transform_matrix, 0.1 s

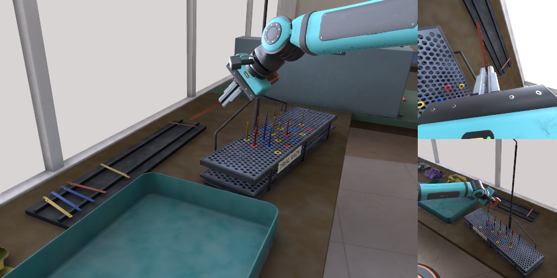R 760 -26 188, 64 14 -75, 76 6 65, 5. Base. Camera 189 600 438, 65 -65 -39, -70 -72 2
matrix: -0.134 0.755 0.642 0.760 0.988 0.055 0.141 -0.026 0.071 0.653 -0.754 0.188; gripper: 0.005
base: 0.000 0.000 0.000

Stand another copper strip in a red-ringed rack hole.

matrix: -0.345 0.600 0.722 0.733 0.922 0.360 0.141 -0.092 -0.175 0.714 -0.678 0.214; gripper: 0.006
